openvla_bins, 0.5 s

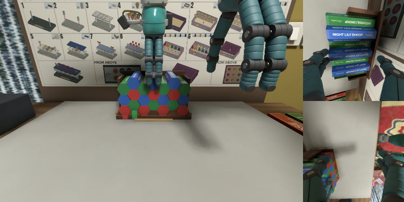R 127 -51 221, 1 93 36, -1 36 -93, 119, tips 0 -69 146, 12 68 147, -12 68 147. L 7 -91 382, 1 81 59, 2 -59 81, 118, tips 0 68 146, 12 -67 147, -12 -67 147. Base. Head 0 21. Camera 194, 0 -94 -35

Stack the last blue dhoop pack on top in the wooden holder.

128 128 128 128 128 128 240 128 128 128 128 128 128 128 128 128 119 122 103 123 128 128 238 128 129 128 128 128 128 128 128 128 128 128 128 128 128
